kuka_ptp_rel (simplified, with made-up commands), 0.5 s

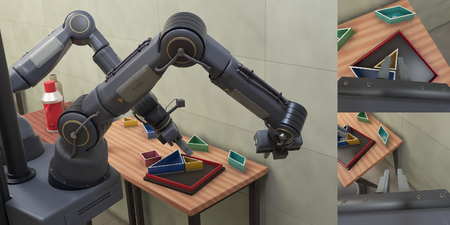R joints 67 34 12 83 33 59 60, 420 -526 842, 54 46 -70, 64 -77 0, 16. L joints -33 69 12 92 76 -22 88, 465 -209 761, 42 -39 -82, -69 -73 0, 16. Torso joints 454. Camera -597 -1005 1375, 73 59 -34, 61 -79 -7

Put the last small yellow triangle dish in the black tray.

R: PTP_REL {A1 0.01, A2 0.03, A3 -0.01, A4 -0.05, A5 0.00, A6 0.03, A7 0.00}
L: PTP_REL {A1 6.96, A2 -6.88, A3 -1.14, A4 7.35, A5 -7.33, A6 -5.74, A7 15.35}
